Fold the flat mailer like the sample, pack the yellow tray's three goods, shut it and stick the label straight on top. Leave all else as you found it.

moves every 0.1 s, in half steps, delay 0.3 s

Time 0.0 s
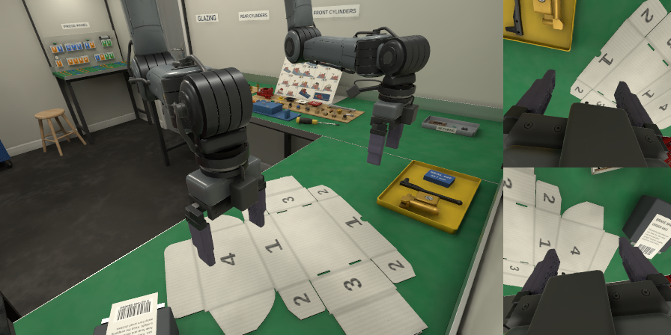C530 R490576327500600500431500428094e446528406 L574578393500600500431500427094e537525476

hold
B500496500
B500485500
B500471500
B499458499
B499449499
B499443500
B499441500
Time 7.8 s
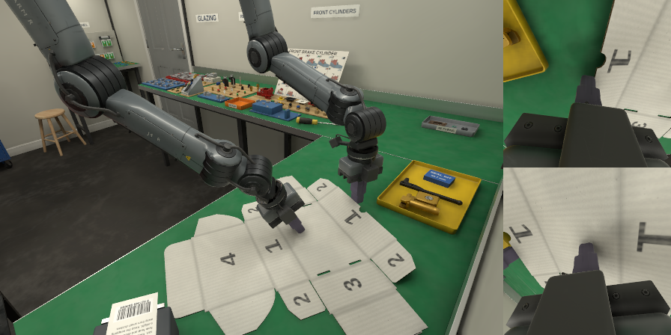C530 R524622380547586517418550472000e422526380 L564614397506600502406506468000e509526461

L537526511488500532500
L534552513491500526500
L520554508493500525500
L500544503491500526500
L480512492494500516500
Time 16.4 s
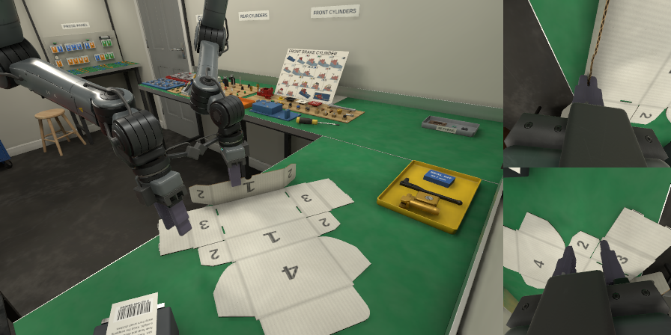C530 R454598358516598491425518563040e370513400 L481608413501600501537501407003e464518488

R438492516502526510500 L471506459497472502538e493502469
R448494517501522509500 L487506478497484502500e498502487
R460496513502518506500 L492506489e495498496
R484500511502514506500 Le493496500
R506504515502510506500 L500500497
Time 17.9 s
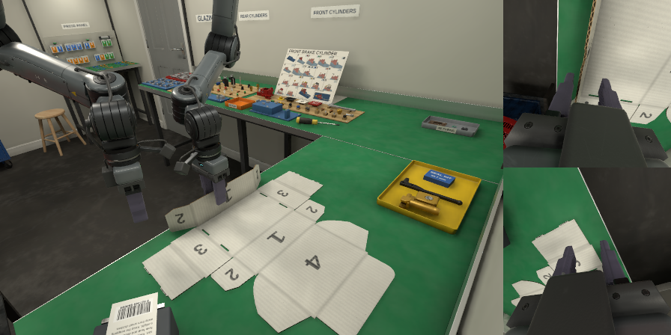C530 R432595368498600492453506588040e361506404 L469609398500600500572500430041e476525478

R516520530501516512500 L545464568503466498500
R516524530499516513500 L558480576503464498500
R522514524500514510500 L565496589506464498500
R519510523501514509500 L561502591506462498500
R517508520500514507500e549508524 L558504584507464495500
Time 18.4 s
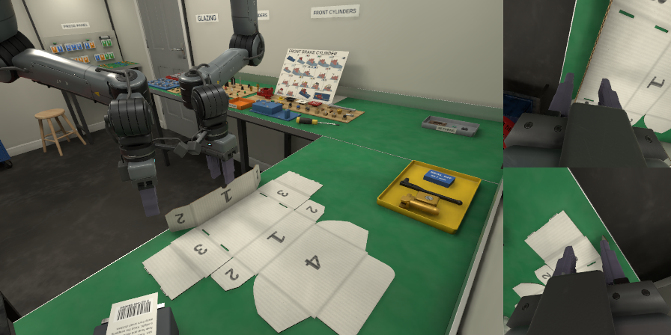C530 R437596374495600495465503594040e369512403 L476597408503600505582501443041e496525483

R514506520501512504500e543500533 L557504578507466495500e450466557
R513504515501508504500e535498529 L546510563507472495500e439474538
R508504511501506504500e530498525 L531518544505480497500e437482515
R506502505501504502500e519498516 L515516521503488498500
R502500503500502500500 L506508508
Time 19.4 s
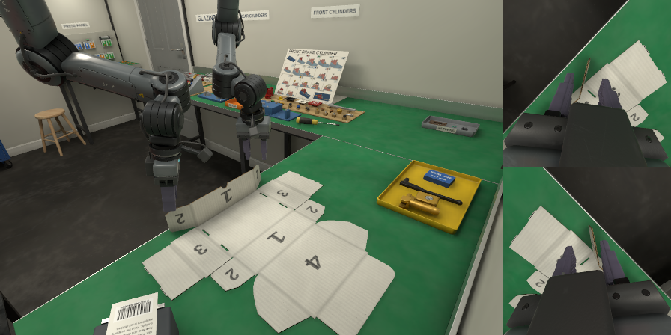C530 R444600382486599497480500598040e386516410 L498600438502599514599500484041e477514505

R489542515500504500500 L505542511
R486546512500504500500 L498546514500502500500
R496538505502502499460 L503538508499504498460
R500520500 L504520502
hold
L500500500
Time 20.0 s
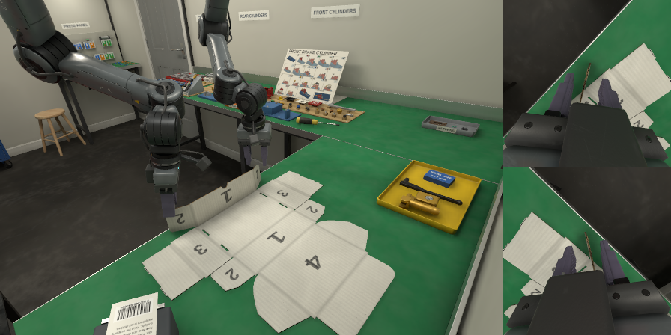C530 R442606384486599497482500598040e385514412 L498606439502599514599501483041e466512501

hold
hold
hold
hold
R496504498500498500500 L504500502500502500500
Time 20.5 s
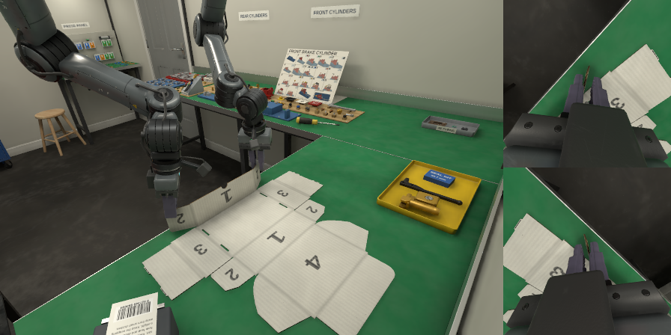C530 R442609384486599498483499599012e385514413 L498609440503599513598500482015e463512500

R499502488500478500500 L512498499500524503500
R503502476502454499500e479516456 L524498496500546503500
R508502470503438500500e473520441 L529498489500560503500
R514502468502432499500e476518438 L531498485500568503500
R518504470502430499500e479516442 L531498481500570503500
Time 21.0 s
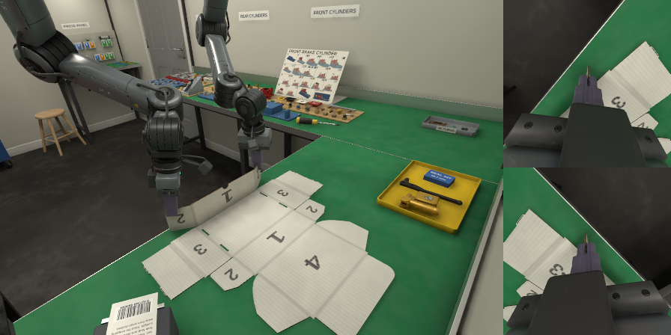C530 R443609383486599496476501597002e384515411 L499609439505599513596499474002e466513501

R521504473502430499500e482514442 L527498479498570501500
R523504477502430499500 L522498475498570501500
R525504480502428499500 L518500473498570501500
R529504485500428500500 L515500470498572501500e552500505
R529504489500428500500 L510500469500572500500e556500503
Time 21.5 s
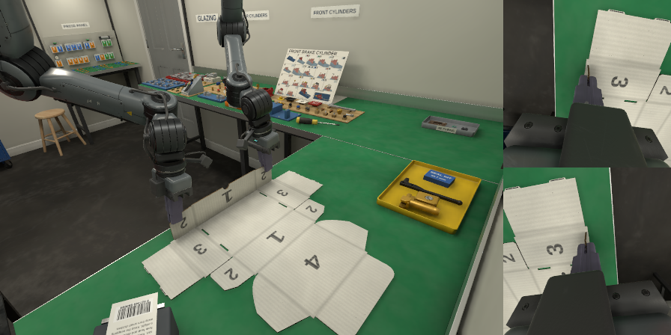C530 R448608376491599489423500564002e379520394 L507609434511599509563500422002e483514506

R533504494500428500500 L506498467499572498500e552500498
R533504499500430500500 L502500467499572498500e551498496
R532504504500430500500 L497500468499572498500e551500493
R533502509499428498500 L493500469499570498500e552500491
R532502514499428498500 L488498469496570498500
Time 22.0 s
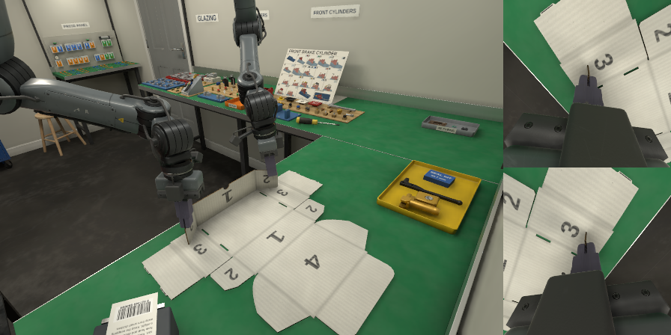C530 R455609373499599487400500508002e377522380 L510609427513599501508500400002e496514506

R531504517500428500500 L485498471497570500500
R529504521500430500500 L480498475499570498500
R524504524500430500500 L477498477497570500500
R522504528500430500500 L475498481497568500500
R519504531500430500500 L471498483497568500500
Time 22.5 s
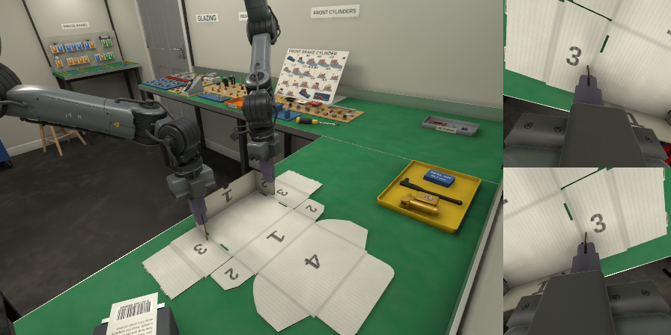C530 R464609375508599489421500439002e378523370 L507609417510599492437500422002e508515503

R514504534500430500500 L469498487496568501500
R510504535500430500500 L467498491496568501500e542494480
R505504535501430502500 L468496496497568500500
R501504536501430502500 L467496498497566500500
R497504531501438502500 L470496502498558501500
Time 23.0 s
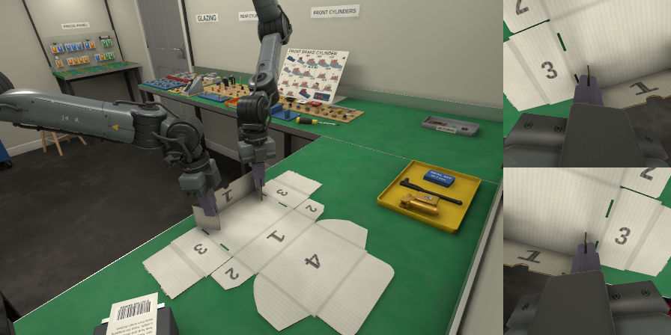C530 R469609383514599496476500403002e380523363 L499609413503599487402500479002e518515498

R496504525501452502500 L475496503498548501500
R497504517501472502500 L484496501498526501500
hold
L495496496498500501500
hold
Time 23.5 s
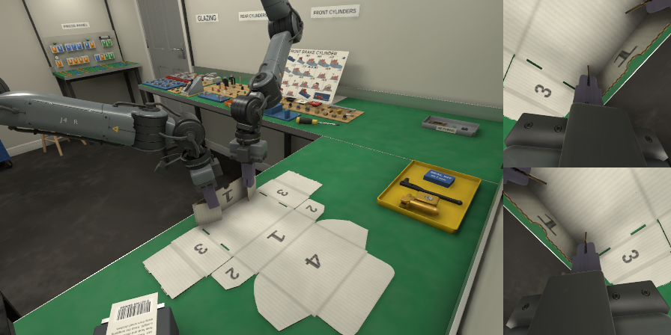C530 R469608391514599505534500406002e382523359 L491609413495599487407500537002e526514493

hold
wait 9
R501504502498504501500 L498496494498494501500
R504506492498522501500 L507498493498474501500
R507506483501544502500 L516498489498454501500
R507506475501558502500 L523498491498440501500
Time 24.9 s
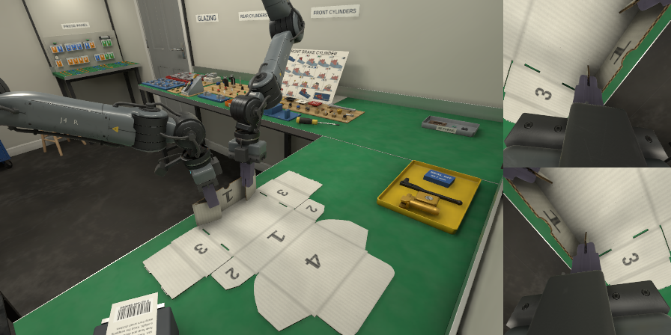C530 R469608391513599506539500408002e382523359 L491609414495599488409500541002e526514493

R503506473500564500500 L529498492497432500500
R499506471500568500500 L529498497497430500500
R495506469500568500500 L529498499497430500500
R491506470498566501500 L528498505497430500500
R488506472498566501528 L527498508497430500528
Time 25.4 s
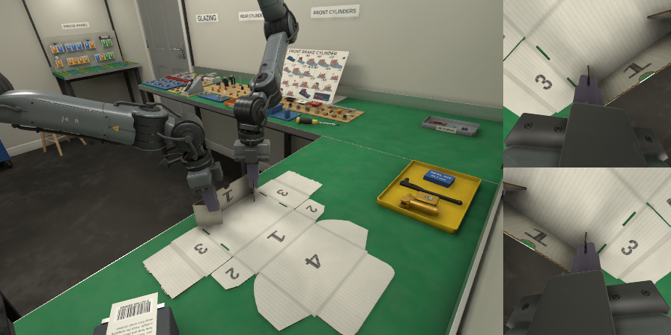C530 R470609386514599500499501400002e380523363 L496609413500599487400500501002e521514496

R483506473500564500500e498500514 L527496511497434500500e477498516
R484506477500558500500e498500514 L522496511497440500500
R490506485498536501500e500500510 L515498507499462498500
R495500493 L506496505499484498500
R500468497500502500500 L504468502500496500500
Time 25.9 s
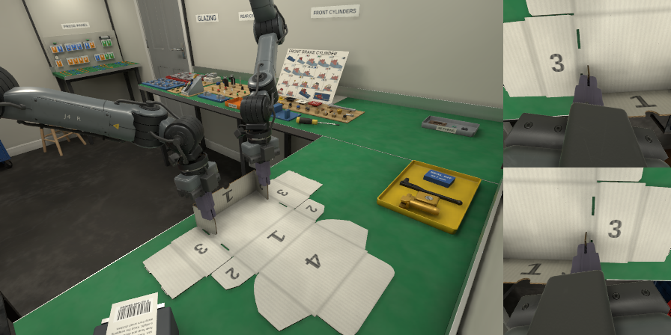C530 R467609378511599493441501419002e379523368 L504609415507599489418500443002e513515501

R500442493502500503500 L507442500503498500500
R505448462502500506500 L538448491506500501500
R513466425503500508470 L575466485507500503470
R518486404503500508500 L595486482507500503500
R516504401503500508500 L600504486509500503500
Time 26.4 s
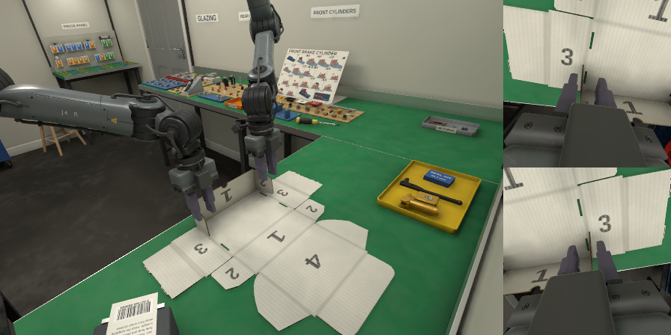C530 R466604376509599491429500430030e378522366 L506604416509599491429500430030e509514504

R515512399503500508500 L605510483509498503500
R516516401502500506500 L599514482507498503500
R512536423502502506500 L577536485507500503500
R507556451502502506500 L550558492506500501500
R503558476501500504500 L526558499506500501500
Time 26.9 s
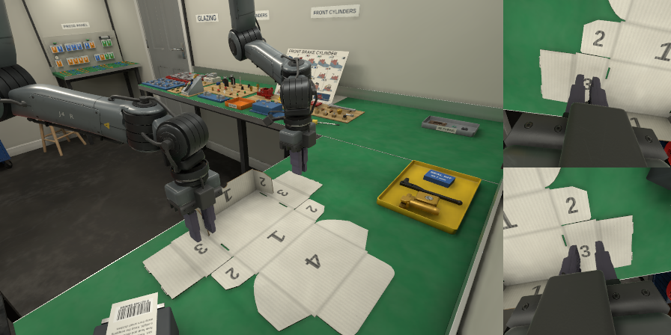C530 R470599351501600495429497429019e384524375 L531599412506600498429503430005e492523489

R500546493500500503500 L508546501
R498526501501500502500 L500524500502500499500
L500508503
hold
hold
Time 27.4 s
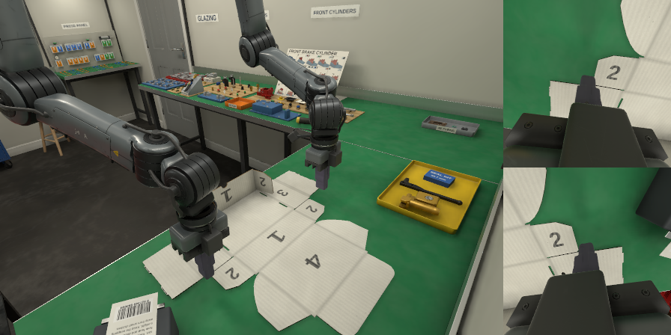C530 R472612339496600496429495430000e395527375 L543612409503600503429504430000e503525480

hold
hold
L500498500
hold
hold
hold
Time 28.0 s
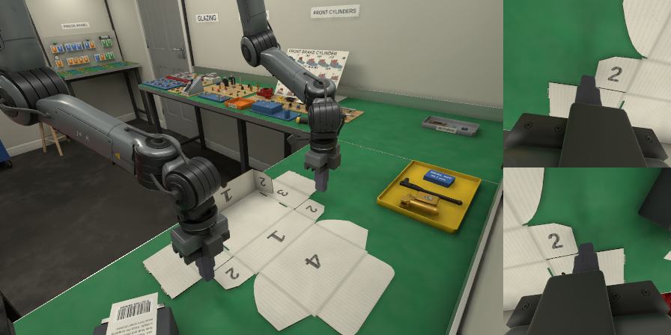C530 R472613339496600497429495430000e396527375 L543613410504600503429505430000e504525480

R503524500 L498524501
R506546501498498501500 L497548502500498500500
R506546501 L500548503
R504534502 L498536501
R509520509 L491520491
R515506514 L485506486
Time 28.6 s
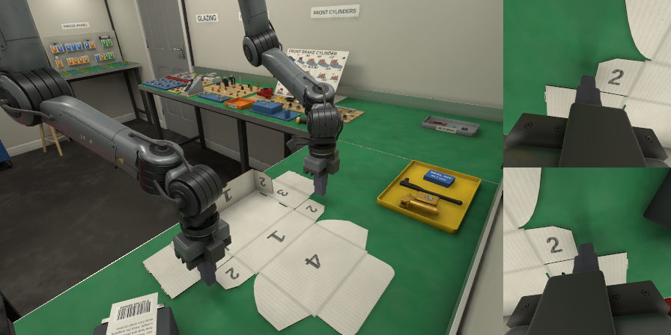C530 R472618340496600496429494429000e398527375 L543618410504600504429505430000e506525479

R514500512 L488498486
R510496510 L493496493
R510488510 L491488491
R510480510 L491478491
R511474512 L489474488498500504500
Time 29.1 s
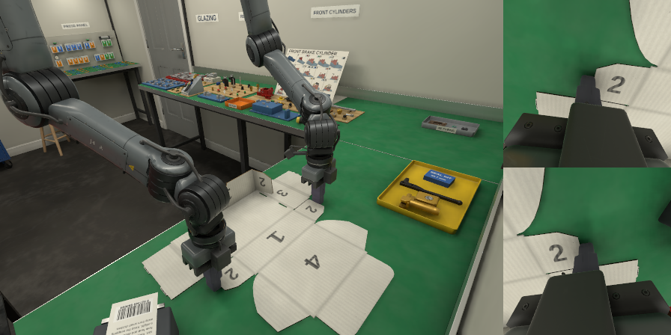C530 R474623341495600495429493430000e402528373 L541623409504600504430506429000e508525477

R512472514 L486474488
R511474512 L485476486
R512476514 L485476486
R515476514 L484476484
R514478512504498495500 L485480486495500503500
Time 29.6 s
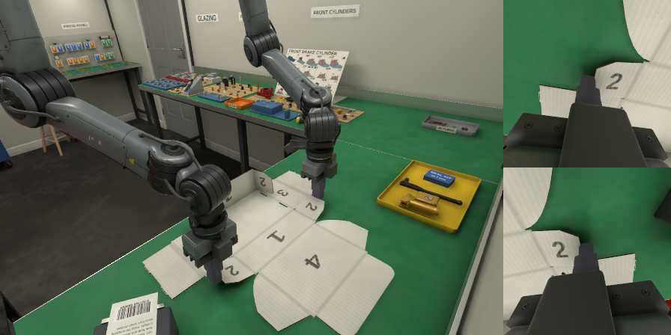C530 R475619342495600495429493430000e400527373 L541618408504600505430506429000e505525478

R503488500514498485500 L499492498485500513500
R490502485524500476500 L514504512476500524500
R475526478523500477500 L520524522476500524500
R476544480518500480500 L518542522481500518500e515502487
R489546491514500485500 L509544509486500515500
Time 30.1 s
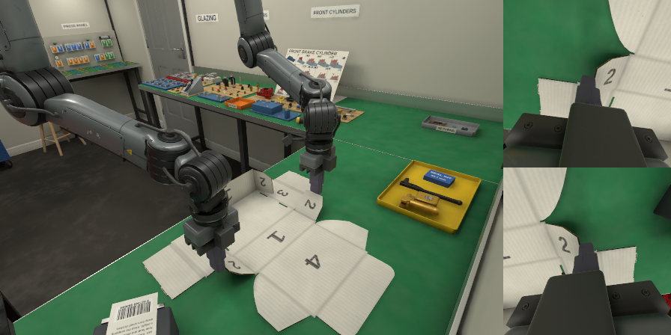C530 R477612343500600500430499429000e399527378 L539612406500600500430500429000e500526478

R504534502511500488500 L499534496486500512500
R514508512507500493500e512500499 L487510485
R519484521 L478486479
R520468522 L474468477501500502500
R528460529e488498511 L469460470
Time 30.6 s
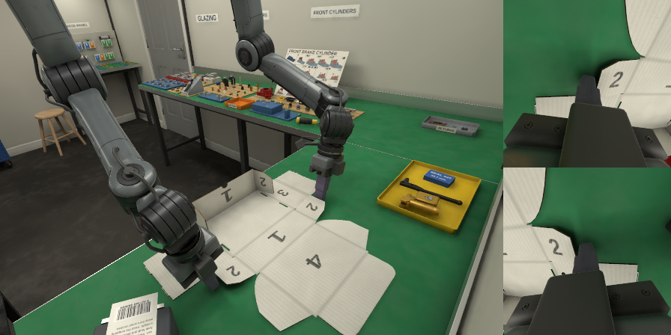C530 R473621340516597516432523431000e410526390 L542621410483597484432477431000e501527473

R536464538502500499500e489498508 L462464463
R541474545 L455474456
R536478538 L463478465
R539486539 L462486463
R539500539 L461500461
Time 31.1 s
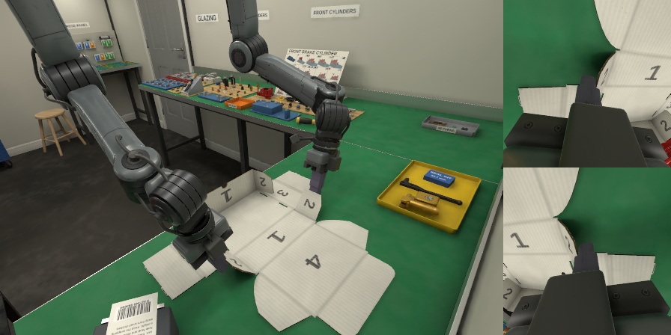C530 R480614346518597518432525431000e407526392 L536613403481597482432474432000e495527470

R538514537 L461512461
R533526533498500501500 L466526465500500497500
R529534528497500502500 L472534471
R522538521496500505500 L481536479504500495500
R515534514496500505500 L486534488505500494500
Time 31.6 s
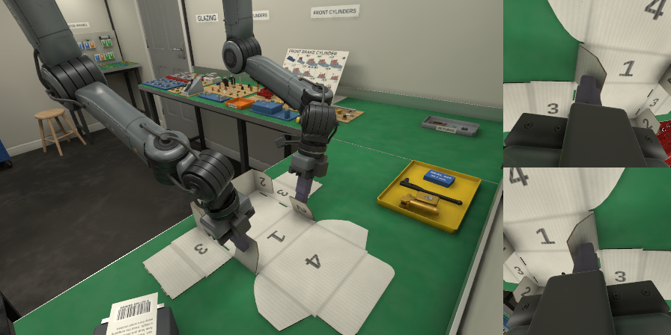C530 R490612357518597518432525431000e409526391 L525612392481597482432474431000e491528468

R506520505497500502500 L494522495
hold
hold
hold
hold
